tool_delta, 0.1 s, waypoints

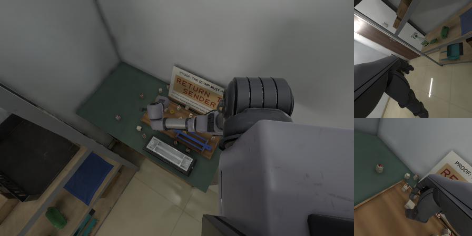R -103 890 466, -2 100 4, 21 -4 98, 16, tips 15 25 125, 22 68 126, 5 44 74, -11 40 66, -27 37 60. L -149 819 -324, -3 94 -34, 96 12 26, 96, tips 15 12 123, 26 -105 124, 5 -106 125, -16 -106 122, -40 -102 103. Base. Head -83 66. Camera 1751, 0 91 41, 100 0 0

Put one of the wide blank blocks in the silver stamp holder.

R484517504498497543501t500500500i500500500m500500499r500500500l500500501 L500500500t500500500r500500500 B500500500 E501500
